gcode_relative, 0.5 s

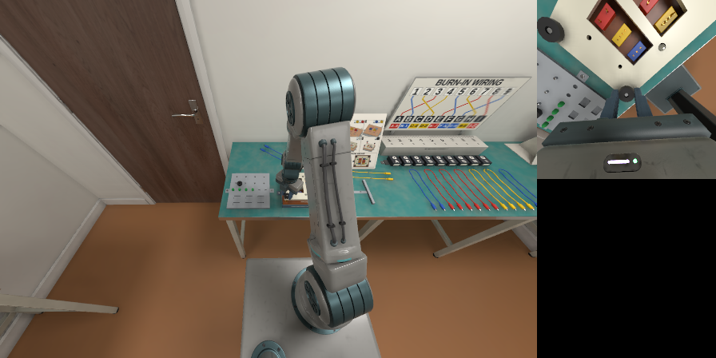R 462 57 888, 0 0 -100, -67 -75 0, 26. Base. Camera 0 149 1572, 63 -1 -78, -1 -100 0

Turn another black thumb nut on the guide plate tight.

G91 G1 X0.0 Y0.0 Z0.0 A-0.2 B0.1 C0.0 S37.2
